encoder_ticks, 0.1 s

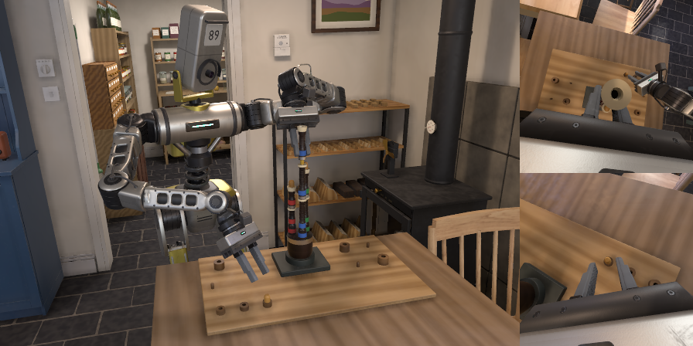R joints 67 22 -80 80 -134 56 39, 599 -28 97, 55 26 -79, 43 -90 0, 34. L joints 106 45 -80 105 -96 85 47, 509 153 370, 51 -14 -85, -25 -97 1, 19. Torso joints 438. Base. Camera 1415 -381 658, -87 39 -31, 42 91 -4
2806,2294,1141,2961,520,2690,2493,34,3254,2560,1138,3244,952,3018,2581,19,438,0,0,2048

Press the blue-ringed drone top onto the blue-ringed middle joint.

2805,2295,1141,2961,520,2690,2493,34,3236,2567,1131,3261,936,3003,2590,0,438,0,0,2048
